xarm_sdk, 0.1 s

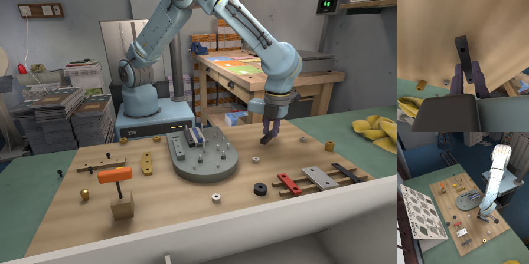R 505 378 55, 0 0 -100, -80 -60 0, 15. Camera 1021 46 349, -88 19 -44, 23 97 -4
arm.set_servo_cartesian([504.5, 377.8, 55.4, -179.9, -0.1, -52.9])
arm.set_gripper_position(181)

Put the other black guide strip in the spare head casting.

arm.set_servo_cartesian([488.9, 328.6, 72.4, -179.9, -0.1, -38.4])
arm.set_gripper_position(6)
